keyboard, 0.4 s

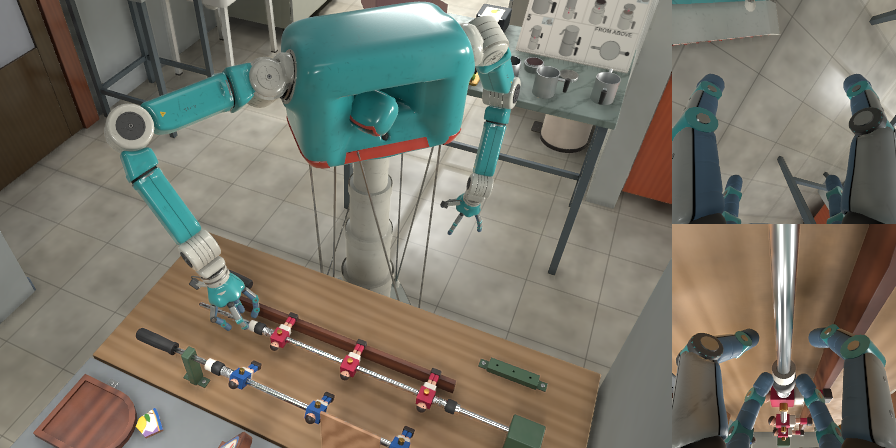R -234 1153 857, 34 93 -17, 90 -27 35, 50, tips 0 -38 123, 38 0 123, 0 25 123, -24 0 124. L 405 1444 1489, -10 94 32, -80 -27 54, 126, tips 0 73 123, 73 0 123, 0 -73 123, -73 0 123. Base. Camera 2032, -1 70 71, 100 1 0

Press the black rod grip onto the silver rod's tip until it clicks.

R> r18 z12 thumb 0 5 0 index -4 0 0 middle 0 -2 1 ring -1 0 0
